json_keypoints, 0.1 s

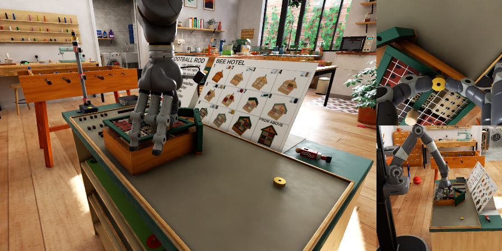R 495 53 109, 1 -1 -100, -91 -42 0, 18, tips 0 -23 158, 30 105 172, 0 19 160, -30 99 174. Camera 186 -328 309, 67 65 -36, 69 -72 0
{"arm": {"points": [493.8, 53.4, 229.0, 511.9, 60.7, 109.1, 477.2, 44.7, 109.0], "thumb": [0.0, -22.8, 157.8], "index": [30.3, 105.3, 172.0], "middle": [0.0, 18.7, 159.9], "ring": [-30.3, 98.5, 174.3]}}

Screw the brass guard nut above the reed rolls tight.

{"arm": {"points": [493.6, 53.4, 229.3, 505.3, 57.8, 109.3, 483.6, 47.7, 109.2], "thumb": [0.0, -20.9, 156.8], "index": [30.3, 106.3, 171.0], "middle": [0.0, 14.7, 157.9], "ring": [-30.3, 100.5, 173.4]}}
